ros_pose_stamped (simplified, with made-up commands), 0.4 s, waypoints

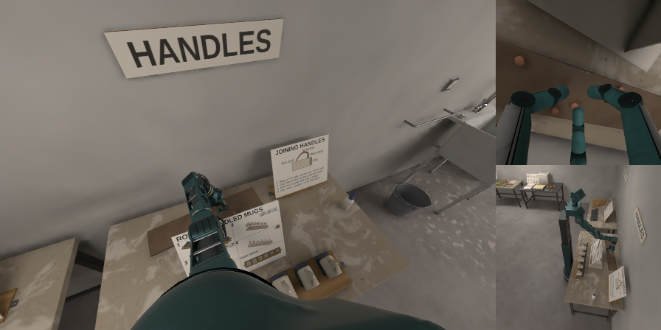R 542 -24 88, -12 12 -99, 7 99 11, 31, tips 0 -24 152, 21 12 153, -20 12 152. Base. Head -22 48. Camera 103 -30 893, 62 -25 -74, -37 -93 0
pose: {position: {x: 0.5423, y: -0.0235, z: 0.0879}, orientation: {x: -0.031, y: -0.996, z: -0.057, w: 0.063}}
gripper: {position: 0.0307}
thumb: {thumb_x: 0.0000, thumb_y: -0.0238, thumb_z: 0.1520}
index: {index_x: 0.0206, index_y: 0.0119, index_z: 0.1528}
middle: {middle_x: -0.0202, middle_y: 0.0117, middle_z: 0.1523}
base: {forward: 0.0000, left: 0.0000, turn_left: 0.000}
head: {pan: -0.383, tilt: 0.839}

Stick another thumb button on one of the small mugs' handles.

pose: {position: {x: 0.5327, y: -0.0904, z: 0.0685}, orientation: {x: 0.071, y: -0.993, z: -0.025, w: 0.091}}
gripper: {position: 0.0303}
thumb: {thumb_x: 0.0000, thumb_y: -0.0232, thumb_z: 0.1520}
index: {index_x: 0.0207, index_y: 0.0119, index_z: 0.1528}
middle: {middle_x: -0.0201, middle_y: 0.0121, middle_z: 0.1523}
base: {forward: 0.0001, left: 0.0000, turn_left: 0.000}
